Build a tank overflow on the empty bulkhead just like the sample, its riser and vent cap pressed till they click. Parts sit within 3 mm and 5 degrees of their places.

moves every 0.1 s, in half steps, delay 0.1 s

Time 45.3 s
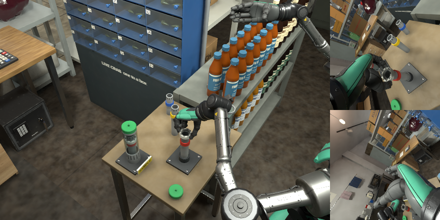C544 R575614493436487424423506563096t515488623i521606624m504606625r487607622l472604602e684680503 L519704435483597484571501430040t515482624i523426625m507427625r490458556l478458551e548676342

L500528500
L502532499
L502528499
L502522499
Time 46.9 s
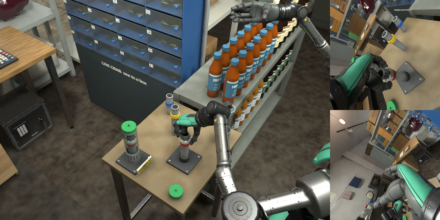C544 R575614493436487424423506563096t515488623i521606624m504606625r487607622l472604602e684680503 L519711435483597484571501430045t515484624i524424626m506424626r490458556l478458551e549679341

Lt500507500r500502506l501502505
hold
hold
Lr500500502l500500502
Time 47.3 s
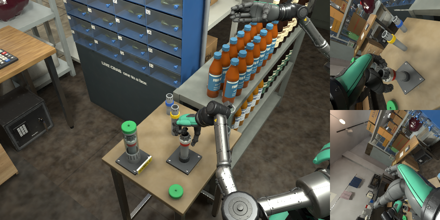C544 R575614493436487424423506563096t515488623i521606624m504606625r487607622l472604602e684680503 L519711435483597484571501430062t514492624i524415626m507415626r490460561l479461555e549679341

Lr500500502
Lr500500502l500500502
Lr500500502l500500502
L500502500r500500502
Lr500500502
L500496500t501502500i500497500m500497500l501500501
L500472500t501506500i500493500m500494500
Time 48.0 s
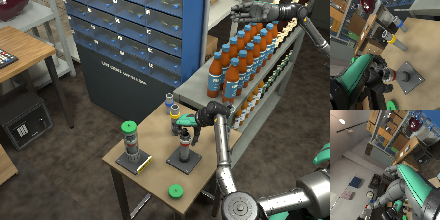C544 R575614493436487424423506563096t515488623i521606624m504606625r487607622l472604602e684680503 L519711435483597484571501430063t514493624i524415626m507414626r490460566l478461559e549679341

L508448504500502500500i500494500
L537446521503512501500t500504500e495482515
L569456539508522504500
L587468550509528507500
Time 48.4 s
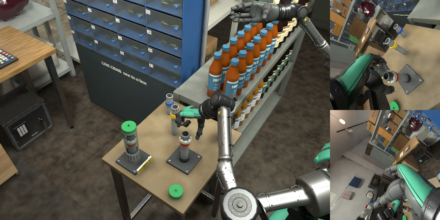C544 R575614493436487424423506563096t515488623i521606624m504606625r487607622l472604602e684680503 L524701439481597487567503426074t515498624i524408626m507409626r490460566l479461560e548676343

L593478554511530507500
L596482555511532507500
L595484553511532507500e499504539
L593482554510530505500e498500543
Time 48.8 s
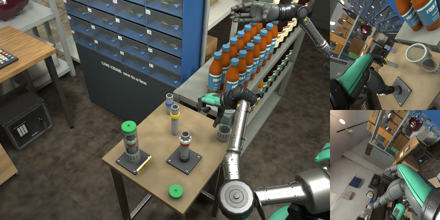C544 R575614493436487424423506563096t515488623i521606624m504606625r487607622l472604602e684680503 L543696451474596500548513413075t515498624i524408626m507409626r490460566l479461560e548677349

L588484552510528505500
L571488541508524504500
L552492528507518502500
L531494517504510501500
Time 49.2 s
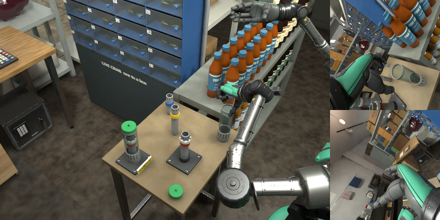C544 R575614493436487424423506563096t515488623i521606624m504606625r487607622l472604602e684680503 L560693462471595511530519407075t515498624i524408626m507409626r490460566l479461560e548678359

L516498509503506501500
L508500504
L505502502
hold
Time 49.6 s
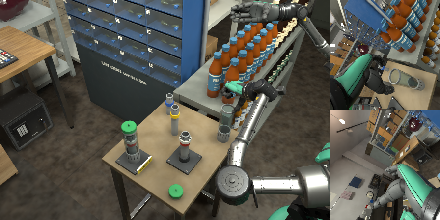C544 R575614493436487424423506563096t515488623i521606624m504606625r487607622l472604602e684680503 L564692464471595514526521406075t515498624i524408626m507409626r490460566l479461560e548678361

hold
hold
L500520500502500499500
L503538501t500498500i500501500m500501500
L503546501502500499500t500495500m500502500r500500499
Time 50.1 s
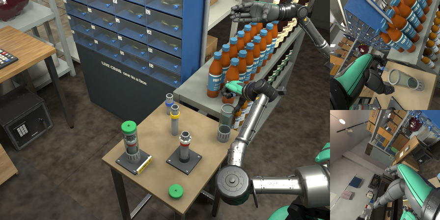C544 R575614493436487424423506563096t515488623i521606624m504606625r487607622l472604602e684680503 L564693465471595514526522406075t515498624i524408626m507409626r490460566l479461560e548679361

L502544499t500498500r500499500
L502536499t500497500r500499500
L500526500t500493500i500504500m500504499r500500498l500500498
L500514500t500499500i500499500m500501500r500501500l499500500
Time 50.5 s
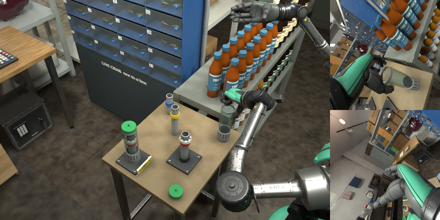C544 R575614493436487424423506563096t515488623i521606624m504606625r487607622l472604602e684680503 L564702465471595515526522406070t515495624i524409626m507410626r490459566l479461560e549683359

Lt500502500i500501500l500500501
Lr500500501l500500501
Lt500496500i500504500m500505500
Lt500495500i500504500
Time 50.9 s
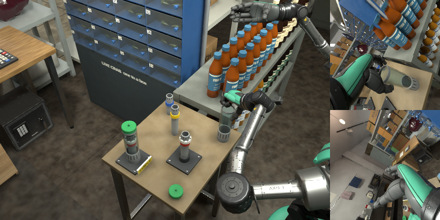C544 R575614493436487424423506563096t515488623i521606624m504606625r487607622l472604602e684680503 L564704465471595515526522406068t515495624i524410626m507412625r490460566l479461560e549684359

Li500504500m500505500
Lt500496500i500504500m500505500
Lt500496500i500504500m500505500
Lt500496500i500504500m500505500
Lt500501500i500505500m500500499
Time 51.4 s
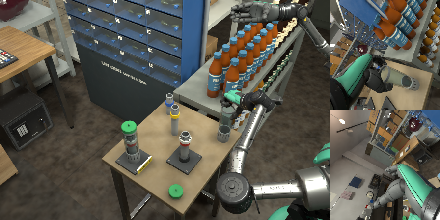C544 R575614493436487424423506563096t515488623i521606624m504606625r487607622l472604602e684680503 L564704465471595515526522406055t515488624i524418626m506419626r490460566l478461560e549684359

Li500505500
Li500505500
Lt500499500i500501500
Lt500494500i500501500m500502501r500500499l500500499
Lt500489499i500503499m500504500r500500497l501500497
hold
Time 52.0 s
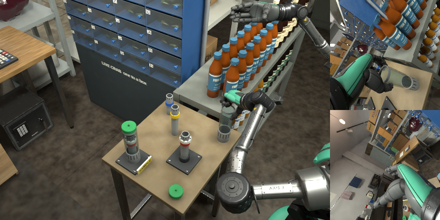C544 R575614493436487424423506563096t515488623i521606624m504606625r487607622l472604602e684680503 L564704465471595515526522406053t515488624i524421626m506419625r490460565l479461559e549684359

Li499506499m500505499r500500497l501499497
Lr500500497l501500498
Ll500500498
Lt501491500r500500497l500500498
L500500500
L499494498i500505500r500499497l500499498
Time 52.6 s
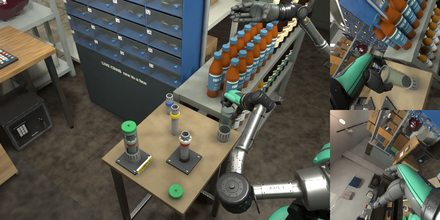C544 R575614493436487424423506563096t515488623i521606624m504606625r487607622l472604602e684680503 L564704465471595515526522406052t515488624i523422625m507420625r490460560l479460555e549684359

L499484498
L499470498
L495454498500498500500t501490499r499499498l500499498e494474506
L489438493500496500500
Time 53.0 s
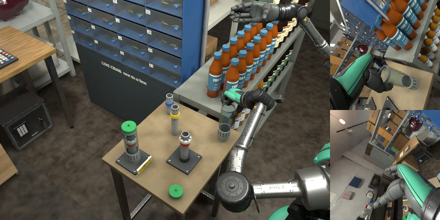C544 R575614493436487424423506563096t515488623i521606624m504606625r487607622l472604602e684680503 L564700465471595515526522406052t515488625i524422626m507420625r490459558l479459553e549683359

L483424489500494500500
L475416483500492500500r500498499
L462414477500490500500
L451416470498488501500
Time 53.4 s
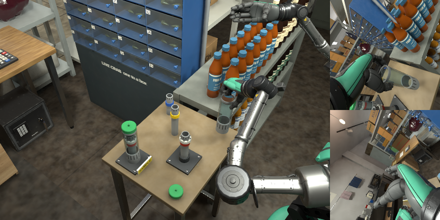C544 R575614493436487424423506563096t515488623i521606624m504606625r487607622l472604602e684680503 L560685462471595514530523407051t516488625i524422626m507420625r490458556l478459551e547676360

L443422465498484501500
L435430459500480500500
L427438454500478500500e496468472
L421444451498476501500e497468467
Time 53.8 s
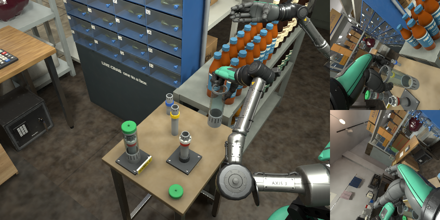C544 R575614493436487424423506563096t515488623i521606624m504606625r487607622l472604602e684680503 L548668454470595510540522411051t516488625i524422626m507420625r490457556l478459551e546669358

L421454449498476501500
L421466451499476503500
L429480455501476502500
L437492461500476500500
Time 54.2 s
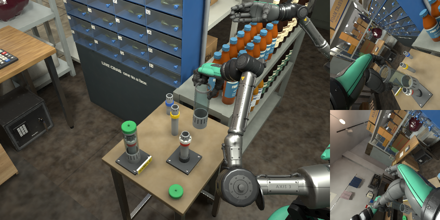C544 R575614493436487424423506563096t515488623i521606624m504606625r487607622l472604602e684680503 L531658443469595504555522419051t516488625i524422626m507420625r490457556l478459551e546663351

L451502470498480501500
L465508478499484503500
L478510486501488502500
L489510493500492500500
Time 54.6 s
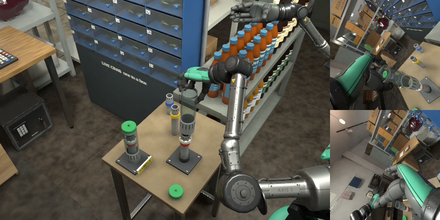C544 R575614493436487424423506563096t515488623i521606624m504606625r487607622l472604602e684680503 L520657436468595499567521429051t516488625i524422626m507420625r490457556l478459551e546663347

L497506497
L499504498
hold
L500502500t499491499
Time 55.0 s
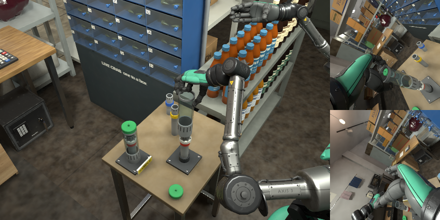C544 R575614493436487424423506563096t515488623i521606624m504606625r487607622l472604602e684680503 L519659435468595498569521431051t516488625i524422626m507420625r490457556l478459551e546664347

hold
hold
hold
L502502499
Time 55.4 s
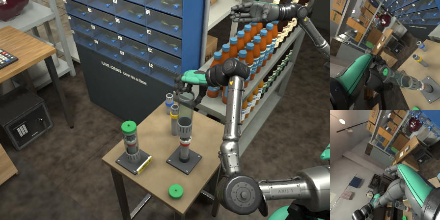C544 R575614493436487424423506563096t515488623i521606624m504606625r487607622l472604602e684680503 L519659435468595498569521431052t515488625i524422626m507420625r490457556l478459551e546664347

L502506499
L502510499500498500500
L503514501
L504518501499500498500
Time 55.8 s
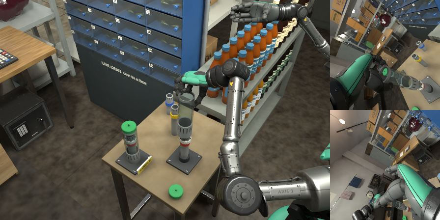C544 R575614493436487424423506563096t515488623i521606624m504606625r487607622l472604602e684680503 L519660435468595497569521431052t515488625i524422626m507420625r490457556l478459551e546664346

L504520501
L503518501
L503516501t501490499
L502512499
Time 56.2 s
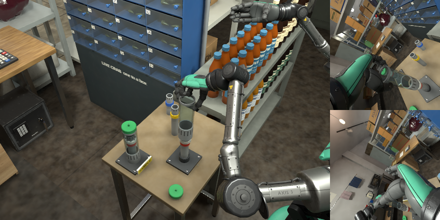C544 R575614493436487424423506563096t515488623i521606624m504606625r487607622l472604602e684680503 L519664435469595497570521431052t515488625i524422626m507420625r490457556l478459551e547666346

hold
L500502500
L500502500
hold
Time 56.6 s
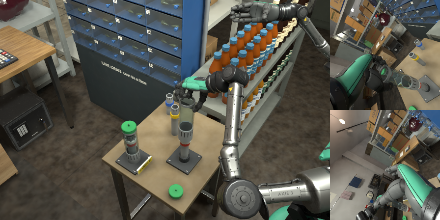C544 R575614493436487424423506563096t515488623i521606624m504606625r487607622l472604602e684680503 L519666435469595497570521431051t515488624i524422626m507420625r490457556l478459551e547666345

hold
hold
L499500498501500497500
L499502498
